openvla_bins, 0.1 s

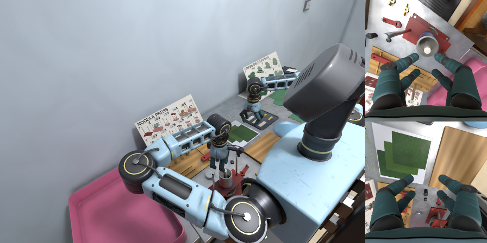R 390 -6 978, 17 78 61, 73 32 -61, 46, tips 18 -31 131, 19 31 131, -19 31 131, -19 -31 131. L 162 183 738, 16 77 62, -42 62 -66, 29, tips 19 24 131, 19 -21 131, -19 -20 131, -19 20 131. Base. Camera 832, -17 -78 -61

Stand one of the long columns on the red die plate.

128 128 128 128 128 128 106 128 128 128 128 128 128 128 128 128 128 128 128 121 126 134 123 102 111 71 128 128 128 128 128 128 128 128 128 128 128 128 128 128 128
